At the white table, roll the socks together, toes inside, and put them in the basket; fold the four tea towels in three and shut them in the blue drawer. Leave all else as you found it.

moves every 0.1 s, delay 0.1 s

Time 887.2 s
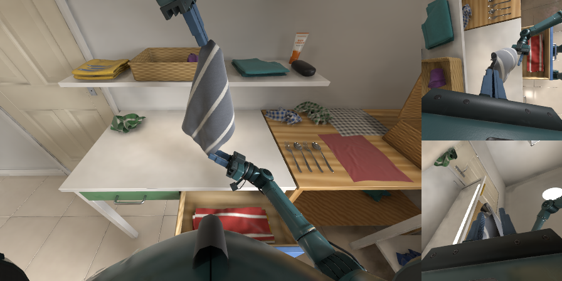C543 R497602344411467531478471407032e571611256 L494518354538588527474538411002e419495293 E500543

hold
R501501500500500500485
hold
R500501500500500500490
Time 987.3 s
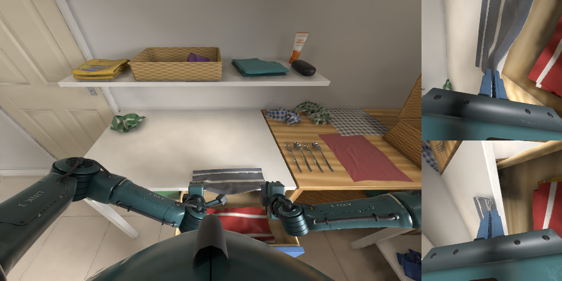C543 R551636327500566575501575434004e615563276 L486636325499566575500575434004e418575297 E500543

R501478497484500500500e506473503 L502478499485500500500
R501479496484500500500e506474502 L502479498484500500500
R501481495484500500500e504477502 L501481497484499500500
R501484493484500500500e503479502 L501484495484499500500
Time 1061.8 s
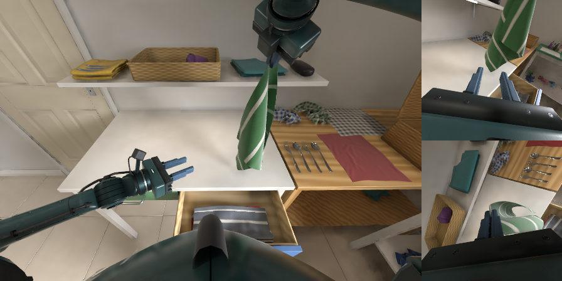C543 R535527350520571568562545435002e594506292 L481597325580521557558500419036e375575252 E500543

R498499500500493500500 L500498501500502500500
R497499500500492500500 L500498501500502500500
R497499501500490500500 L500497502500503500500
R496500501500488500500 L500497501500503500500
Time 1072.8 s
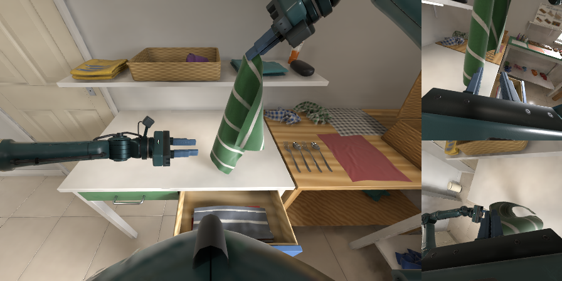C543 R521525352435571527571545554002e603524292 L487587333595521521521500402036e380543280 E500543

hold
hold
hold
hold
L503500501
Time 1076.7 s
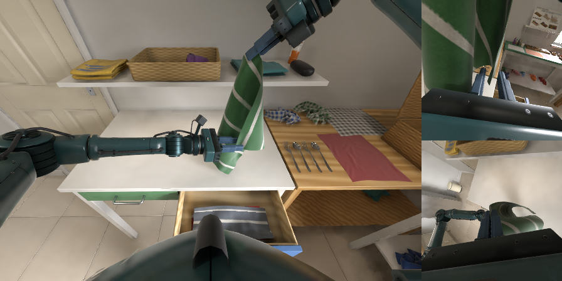C543 R521525352435571527571545554002e603524292 L524588338597515517516502401025e405556299 E500543

hold
hold
hold
hold
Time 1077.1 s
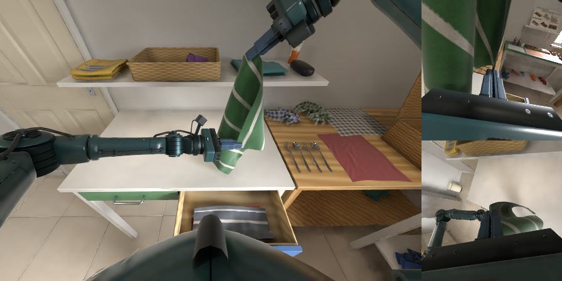C543 R521525352435571527571545554002e603524292 L524588338597515517516502401002e405556299 E500543

hold
hold
hold
hold
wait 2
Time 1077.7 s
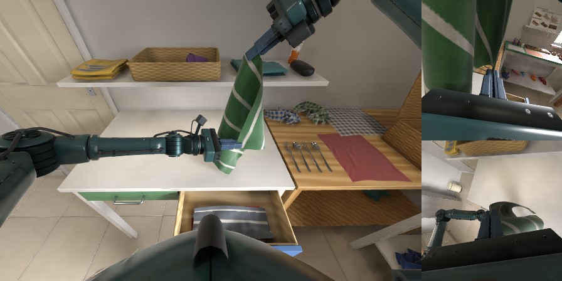C543 R521525352435571527571545554002e603524292 L524588338597515517516502401002e405556299 E500543

hold
R501500500500501500500 L499499499
R502500499499502500500 L497498499500500501500
R503501497498505499500 L494497498500501503500
R505502495498508499500 L491496498500501505500
R507503494497512499500 L488495496500502507500
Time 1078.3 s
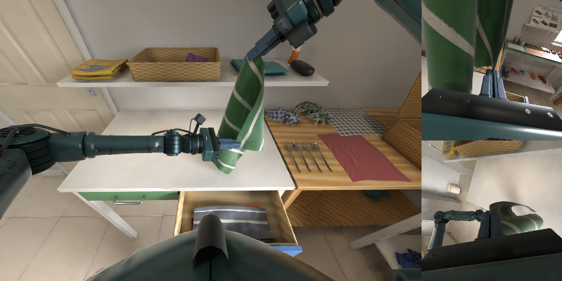C543 R522525351437572529574545550002e604524291 L522587337597518516516502401002e404554299 E500543

R509503493496514499500 L486494496500502509500
R510503493495515498500 L484493495501502509500
R510504492495516498500 L483493495501502510500
R510504492495517498500e507491490 L483493495500503510500
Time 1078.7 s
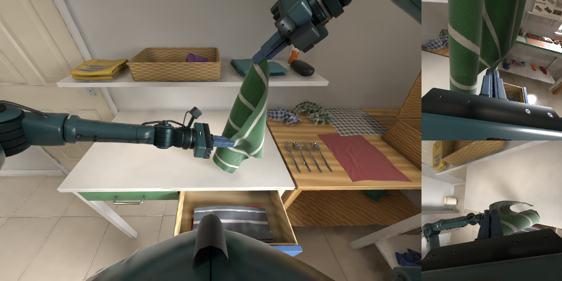C543 R525526349445575537583546531002e607522288 L516585336595529514513505401002e401540299 E500543

R511504492495517499500 L484493495500503510500
R511503493495516499500 L484493495500502510500
R510504493495516498500 L484493495500502510500
R509504492495517498500 L484493496500503510500
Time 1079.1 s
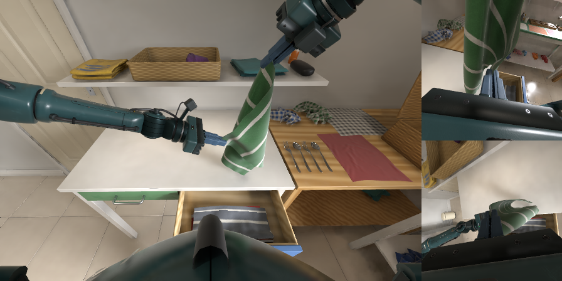C543 R530528345456579543589546507002e610519285 L509581334590543511509506401002e401523297 E500543

R510504491495517498500 L484493495500502510500
R511507490495516499500 L486491494501501511500
R511509488495516500500 L488490493502499512500
R511511487494516501500 L490489492503498513500
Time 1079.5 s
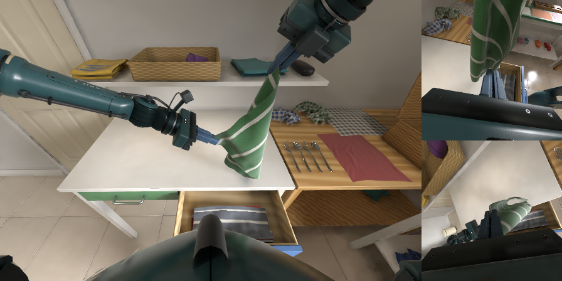C543 R534530341469583547588544482002e611517283 L502578331582556510506508401002e404507293 E500543

R511511486493516501500 L490488491503498513500
R510511487493516501500e505497493 L490488492502498513500
R511512487494516501500e505497492 L490488492502498513500e518466479
R511512486494516501500 L490489492503498513500e511474480
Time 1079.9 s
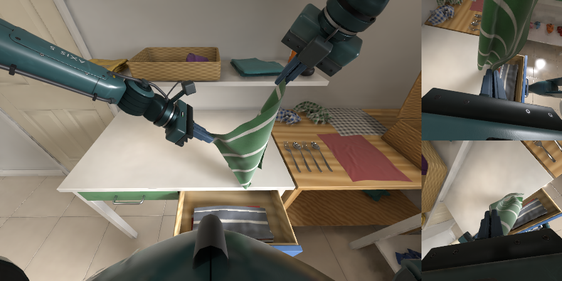C543 R539535336478586545580542458002e613516280 L498573328570570514507513401002e412489285 E500543

R510512486494516501500 L490489491503498513500e509478480
R510511487494516501500 L490488492503498513500e511479479
R511511487494515501500 L490488492503498513500e512479478
R511512486493515501500 L490488492502498513500e514480478
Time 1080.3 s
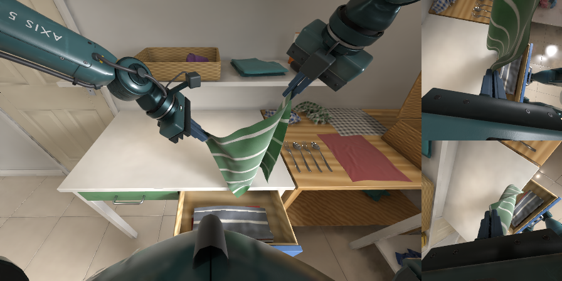C543 R543540330487590542567539437002e615516278 L493568325555581520507519402002e416479276 E500543

R511512486493516501500 L490489491502497513500e517481477
R509512486495516502500 L492490491502497513500e520482477
R508512486496516503500 L493491489502498513500e520484479
R507512486496516503500 L495492488501499513500e519487481
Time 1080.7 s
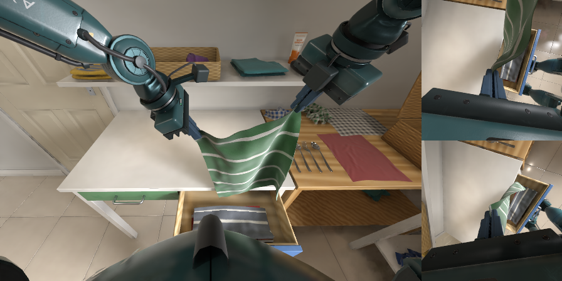C543 R547545324494593537550535421002e617517276 L489564321538589524506524403002e423471267 E500543

R506512486496517503500 L495493488501498513500e517489483
R506512485496517504500 L495493488500498512500e515492485
R506512485496516504500 L496492488500498512500e513493486
R506512486496516503500 L496492488501498512500e512495488
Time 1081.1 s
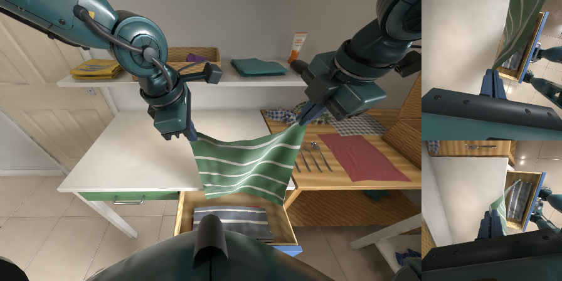C543 R550550318497594533527532409002e619518273 L487561316520594526504525403002e430466259 E500543

R506512487497515503500 L496493489501499512500e510496491
R505510489497513503500 L496494490500499510500e508497494
R504508491497510503500 L497495493500499508500e506498496
R502505494498507501500 L498497495500499506500e503499498
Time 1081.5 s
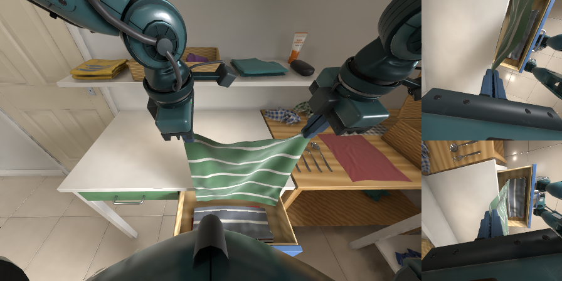C543 R552555313499596529507529404002e621520270 L485558312505596527502527404002e434464255 E500543

R501503496499504501500 L499499497500500504500e500500501
R501501498500502500500 Le499500501
hold
L500499500
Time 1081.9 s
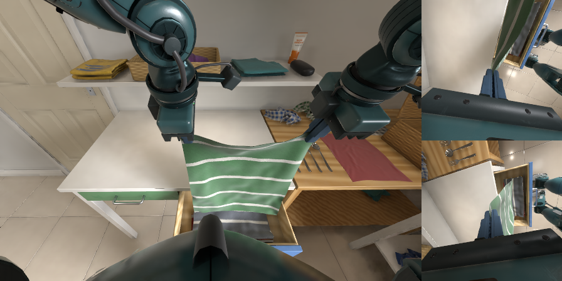C543 R553556312500596528502528404002e621520269 L485557311500596527501527404002e435464255 E500543

hold
hold
hold
hold
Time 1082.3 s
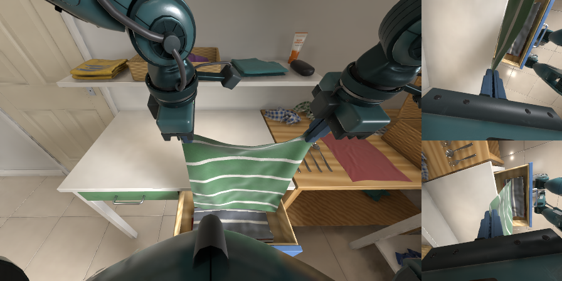C543 R553556312500596528502528404002e621520269 L485557311500596527501527404002e435464255 E500543

hold
hold
hold
hold
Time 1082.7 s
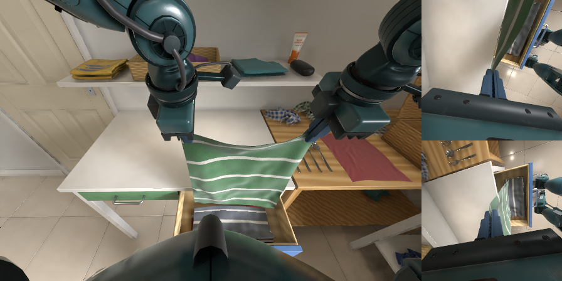C543 R553556312500596528502528404002e621520269 L485557311500596527501527404002e435464255 E500543

hold
hold
hold
hold
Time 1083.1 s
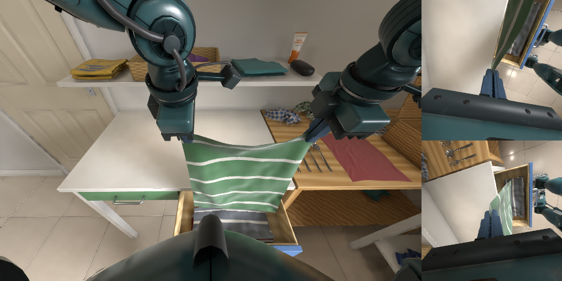C543 R553556312500596528502528404002e621520269 L485557311500596527501527404002e435464255 E500543

hold
hold
hold
hold
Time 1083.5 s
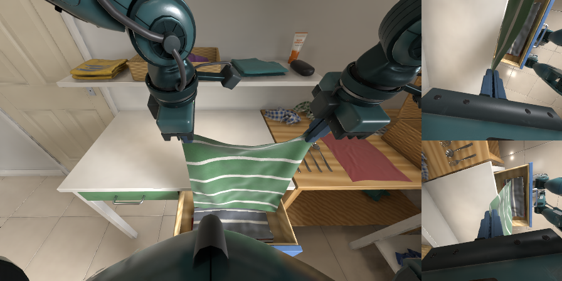C543 R553556312500596528502528404002e621520269 L485557311500596527501527404002e435464255 E500543

hold
hold
hold
hold
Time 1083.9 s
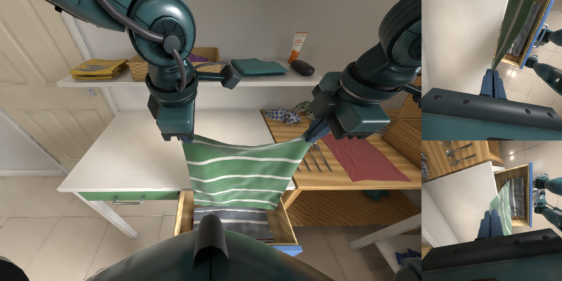C543 R553556312500596528502528404002e621520269 L485557311500596527501527404002e435464255 E500543

hold
hold
hold
hold
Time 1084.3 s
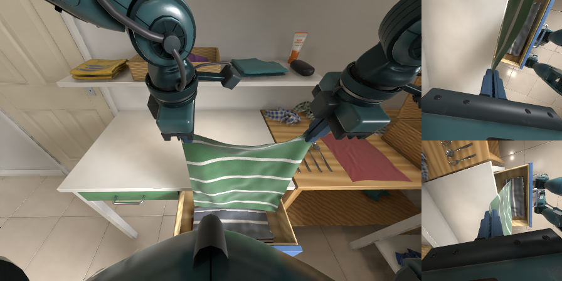C543 R553556312500596528502528404002e621520269 L485557311500596527501527404002e435464255 E500543

hold
hold
R500504502 L500504502e499501505
R500508504499500501500 L499508505e498503511
R501514508 L498513509e498506517
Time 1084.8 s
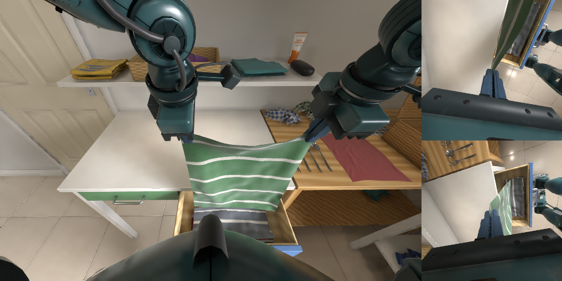C543 R553556312500596528502528404002e621521270 L485557311500596527501527404002e435464256 E500543

R501518512499501501500 L498517513499499500500e502508520
R501519517500501500500 L499518518500499500500
R500516522502500500500 L499516523502500500500
R500514524503500500500 L499514524504500500500
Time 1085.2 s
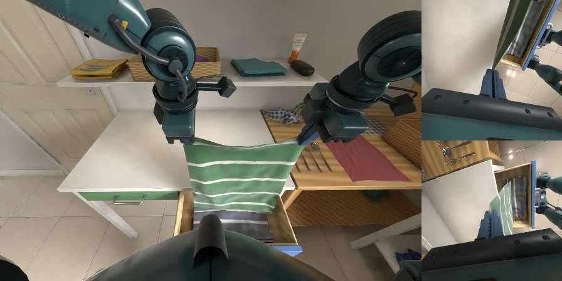C543 R553563317499596526501526404002e621523271 L484564316500596526502526404002e435467263 E500543

R500514524503500500500 L499514524504500500500
R500514524503500500500 L500513524503500500500
R500514525503500500500 L500513525503500500500
R500513525503500500500 L499513525503500501500
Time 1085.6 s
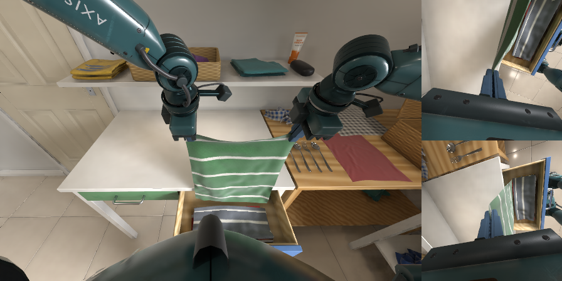C543 R553569327499595530501530405002e620526275 L484570326500595530502530405002e440470270 E500543

R500513524503500500500 L500513524503500500500
R500513524503500500500 L500512525503500500500
R500513525503500500500e494502509 L499512525503500500500e502513519
R500513525503501500500 L499513525503500500500e497516521
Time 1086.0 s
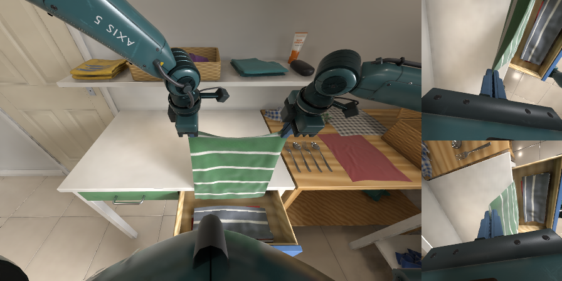C543 R553575337499594533501533406002e617528279 L484576337500594534501534406002e444474277 E500543

R500512525503501500500 L499513525503500500500e496517521
R500513524503500500500 L500513525503500500500e498517519
R500514524503500500500 L500513524503500500500e499517518
R500515523504500500500 L499514524504500500500e499517518
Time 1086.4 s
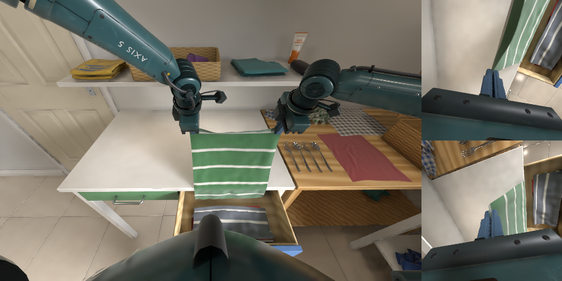C543 R553580348499593537501537407002e614530283 L484581347500593537501537407002e443481285 E500543

R500515523504500500500 L499514524505500500500e500517517
R500515523505500500500 L500515524505500500500e500518516
R500515523505500500500 L500516523504500500500e501520515
R500515523505500500500 L499515523504500500500e501520514
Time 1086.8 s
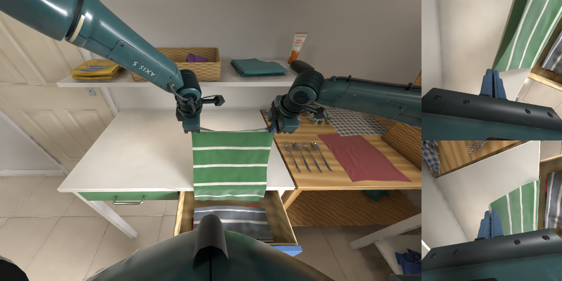C543 R553587358499591542501542409002e611533287 L484588357500591543501543409002e442489293 E500543

R500515524504500500500 L499514524504500500500e501520514
R499515524504500500500 L499515524505500500500e502520513
R500515523504500500500 L499515523505500500500e503519512
R500516522504500500500 L500515523504500501500e502521512
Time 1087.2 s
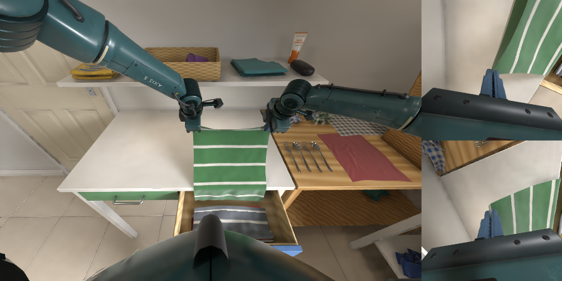C543 R553593368499588547501547412002e607536290 L484594367500588547501547412002e442498299 E500543

R500516523505500500500 L500515524504500500500e500524513
R500516523505500500500 L500516523504500500500e498526512
R500516523504500500500 L499516523505500500500e497527511
R500515523504500500500 L499515523505500500500e497529511
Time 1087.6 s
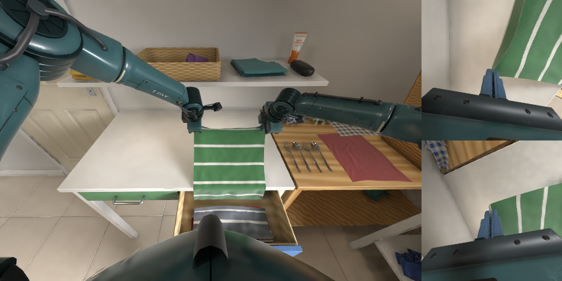C543 R553600377499585552501552415002e603540294 L484601377500585552501552415002e442508304 E500543

R500515522504500500500 L499515523504500500500e497530510
R500515522504500500500 L499515523504500500500e498529508
R500514520504500500500 L499514521504500500500e498529507
R500511515503500500500 L500511516e500522504
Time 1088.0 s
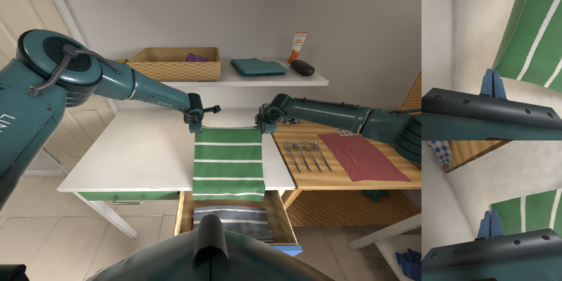C543 R553607387499583556501556417002e598544298 L483607386499582557501557418002e441520308 E500543

R500507510502500500500 L500507510502500500500e500516503
L500502504
R500500501 L499500501
hold
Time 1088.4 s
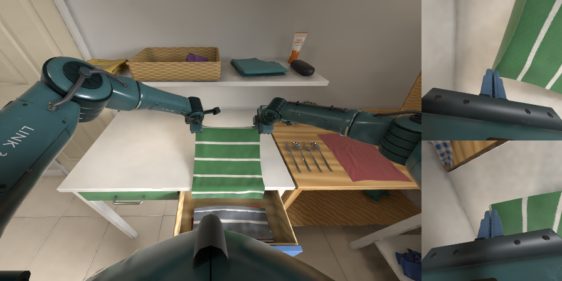C543 R552610392499581559501559419002e594546299 L483610391500581559501559419002e440527309 E500543

hold
hold
hold
hold
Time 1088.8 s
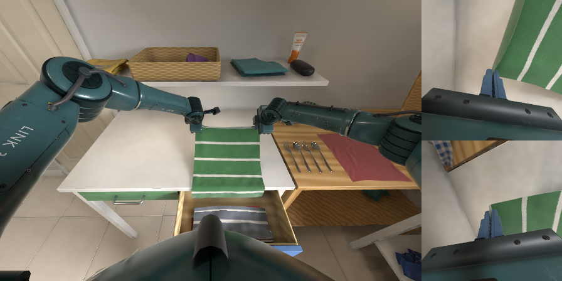C543 R552610392499581559501559419002e595546299 L483610391500581559501559419002e440527309 E500543

hold
hold
hold
hold
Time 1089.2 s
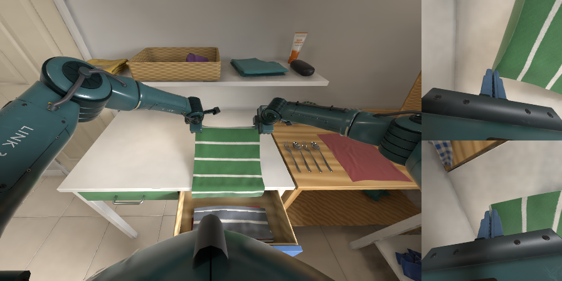C543 R552610392499581559501559419002e595546299 L483610391500581559501559419002e440527309 E500543

hold
hold
hold
hold
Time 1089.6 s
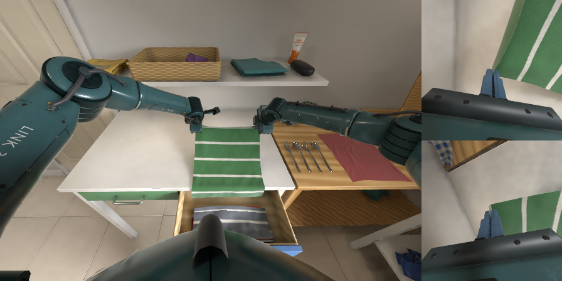C543 R552610392499581559501559419002e595546299 L483610391500581559501559419002e440527309 E500543

hold
hold
hold
R500500502 L500501502
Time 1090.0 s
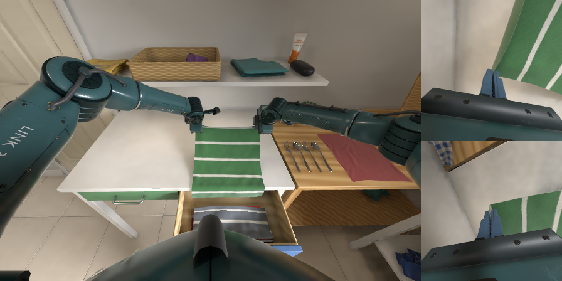C543 R552610392499581559501559419002e595546299 L483610391500581559501559419002e440527309 E500543

R501501505501500500500 L500502505e499508501
R501503508 L501503508501500501500e500514502
R501504511501500500500 L500503512e502517502
R501504513 L500504514e505517501
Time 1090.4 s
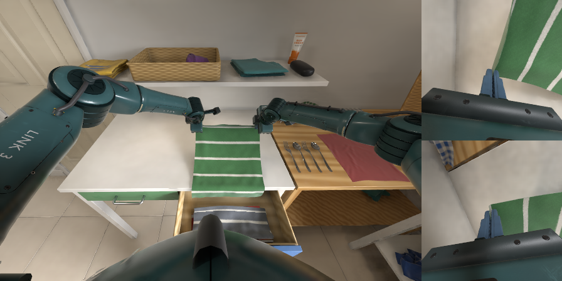C543 R553611394499581559501559419002e593547300 L484612393499580559501559420002e440530310 E500543

R501504514502501500500 L500505514501500500500e504520501
R501506513 L500508513502500500500
R500510512502500499500 L499510511503500500500
R501510511503500499500 L499510511503500500500e506519500
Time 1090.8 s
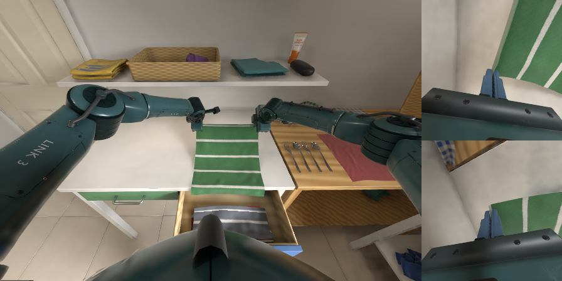C543 R553613399499580561500561420002e589549302 L484614399499580561501561420002e442538310 E500543

R501512510503500500500 L499511511503500500500e508521500
R501511510503500500500 L499512510e510519498
R500509509 L500509509503500501500
R501507506502500500500 L499507507
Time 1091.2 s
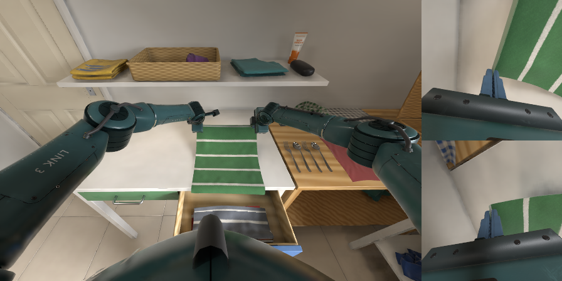C543 R553618404499577564501564423002e584553303 L483619403499578563501563422002e446546310 E500543

R500504504 L499504505
R501502502 L500502502
hold
hold
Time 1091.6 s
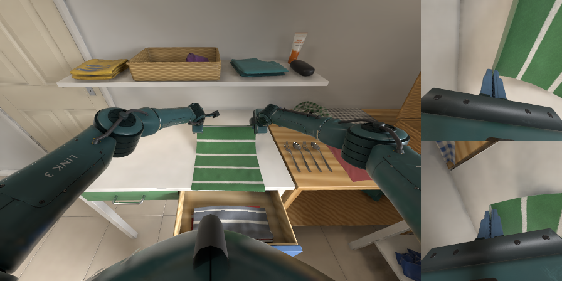C543 R553620405499576565501565424002e582554304 L483620405499577564500564423002e449550309 E500543

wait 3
R500500497 L499500498
R500500494 L499500494500499500500
R500500489499500499500 L499500489
R499499484 L500499484499500500500e480492502
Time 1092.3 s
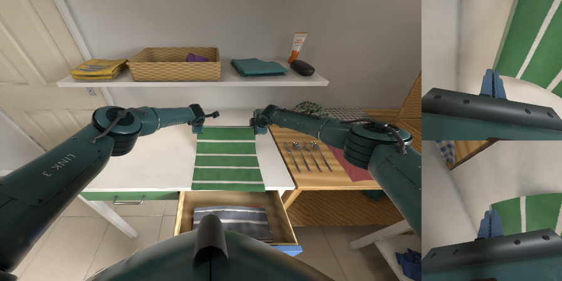C543 R553620404499576565501565424002e583554303 L483621403499577564501564423002e447548309 E500543

R499499480498500500500 L500500481e477494501
R499499480 L500499481499500499500e478497501
R499499480498500500500 L500499481498500499500e480497500
R498499479 L500500480e480501499
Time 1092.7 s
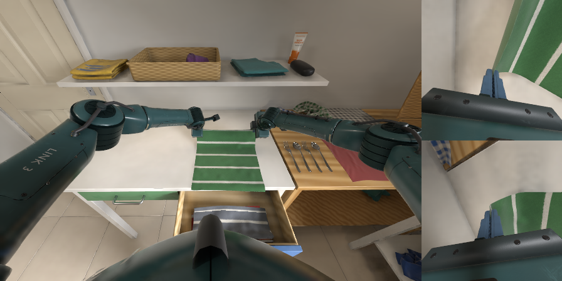C543 R552619397499578563501563422002e590552301 L483620396499577563501563423002e439545310 E500543

R498501479499500500500 L500502480499500500500e483505499
R499504480499500500500 L500504480e484508498
R500507481 L501506482499500500500e486511497
R500508481499500500500 L501509482e487514496
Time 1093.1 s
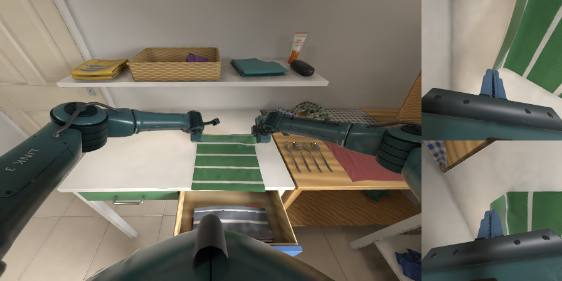C543 R552620388500579562501562421002e596551298 L483621388499578562501562422002e431547309 E500543

R500508481 L501509482e488515496
R500508481499500500500 L500508481499500500500e487514495
R500509481 L500509482e488516494
R500509481 L500509482e490517494
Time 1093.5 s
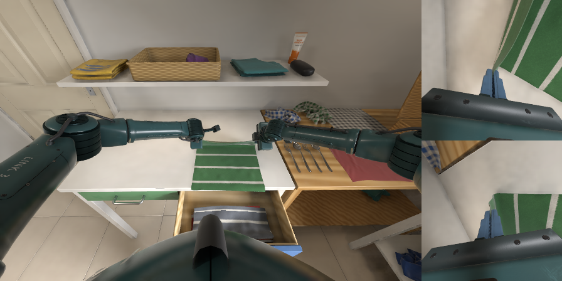C543 R552623380500580561501561421002e600552295 L483624380499579561501561421002e425552307 E500543

R500511483 L500512484e493514495
R500514485 L501514486e496513496
R500515487 L500516487e497516495
R500516486 L500516487e496519493
